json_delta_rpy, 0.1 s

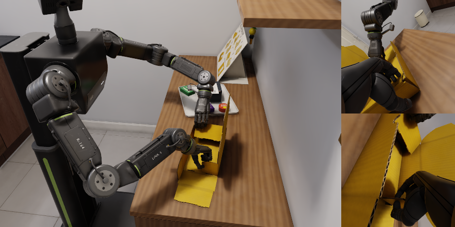R 548 -90 32, 37 -31 -88, 61 79 -1, 0, tips 12 28 91, 16 43 92, 5 38 51, -8 36 47, -18 35 43. L 511 141 74, 0 -10 -99, 12 99 -10, 48, tips 13 -8 104, 18 -70 106, 3 -67 105, -10 -71 102, -23 -73 92. Base. Camera 526 -858 801, -12 82 -56, 99 13 -2

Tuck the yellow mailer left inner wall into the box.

{"right": {"position": {"x": -3.3, "y": -1.6, "z": 13.2}, "rotation": {"roll": 0.2, "pitch": -0.2, "yaw": 0.0}, "grip": 0.11, "thumb": {"thumb_x": 0.5, "thumb_y": -4.0, "thumb_z": 0.6}, "index": {"index_x": -0.7, "index_y": 5.6, "index_z": 0.0}, "middle": {"middle_x": 0.0, "middle_y": -0.9, "middle_z": 3.5}, "ring": {"ring_x": 0.2, "ring_y": 0.6, "ring_z": 1.1}, "little": {"little_x": -0.3, "little_y": -0.5, "little_z": 2.1}}, "left": {"grip": 0.56}}
